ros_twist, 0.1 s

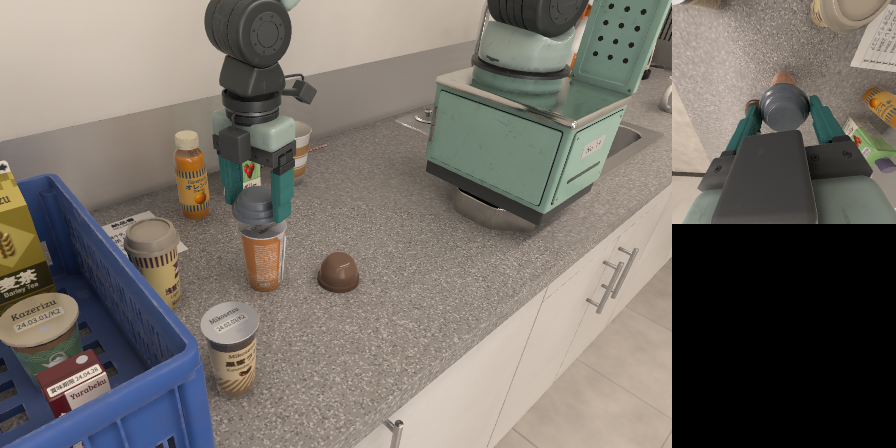R 498 -95 145, 0 0 -100, 30 -95 0, 71. Camera 809 387 492, -57 -60 -56, -75 66 5

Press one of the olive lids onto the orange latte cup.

twist: {linear: {x: 0.003, y: 0.012, z: -0.012}, angular: {x: 0.00, y: 0.00, z: 0.00}}
gripper: {position: 0.064}
